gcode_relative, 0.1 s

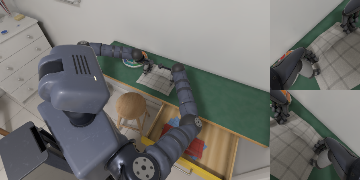R 643 68 847, -13 0 -99, 90 41 -12, 30, tips 15 24 124, 21 69 125, 4 68 125, -13 70 122, -27 72 109. L 587 249 847, -11 -8 -99, -98 -17 12, 29, tips 15 -25 125, 21 -69 125, 4 -69 125, -13 -69 122, -28 -72 109. Base. Camera 40 -277 1643, 38 47 -80, 74 -67 -5

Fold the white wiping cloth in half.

T1 G91 G1 X-0.3 Y0.1 Z-0.1 A0.7 B-1.6 C0.0 S29.4
T2 G91 G1 X-0.6 Y0.0 Z0.2 A0.2 B-1.6 C0.0 S30.6
